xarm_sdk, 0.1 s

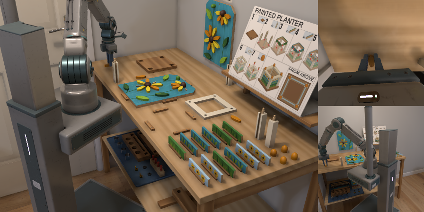R 529 265 34, 1 1 -100, -43 -90 -1, 18. Base. Camera -777 -992 739, 72 51 -48, 58 -82 -1
arm.set_servo_cartesian([529.1, 265.4, 34.0, -179.5, -0.2, -25.7])
arm.set_gripper_position(137)
base.move(0.0, 0.0, 0.0)

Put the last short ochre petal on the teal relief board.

arm.set_servo_cartesian([527.7, 236.4, 67.7, -179.5, -0.2, -28.9])
arm.set_gripper_position(0)
